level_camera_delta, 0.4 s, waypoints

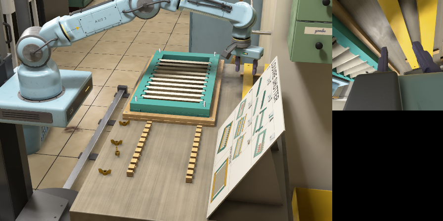R 262 676 1575, 2 100 4, 89 0 -45, 50. Base. Camera 773, 0 47 88, 100 0 0

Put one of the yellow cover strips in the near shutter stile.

R515541500494466500500 B500500500
